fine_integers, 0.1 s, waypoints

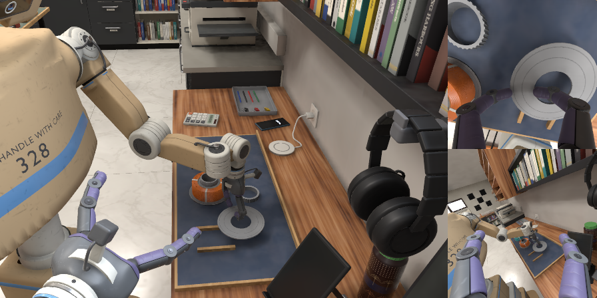R 378 -229 510, 16 99 -7, 91 -17 -39, 126, tips 0 -74 146, 0 74 147. L 445 271 61, 1 0 -100, 55 -84 0, 31, tips 0 25 130, 0 -23 131. Base. Camera 532 -587 850, -12 83 -54, 99 15 1
37759,-22945,50971,-15218,-8426,-10019,12610,0,-7438,14612,0,7364,14674,44548,27120,6104,-30096,-9008,-187,3145,0,2476,13048,0,-2328,13053,0,0,0

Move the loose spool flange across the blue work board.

37862,-22911,50934,-15234,-8432,-10032,12610,0,-7436,14613,0,7360,14675,42700,25995,5998,-30452,-7590,-9,1645,0,1482,12537,0,-832,12438,39,-65,-10
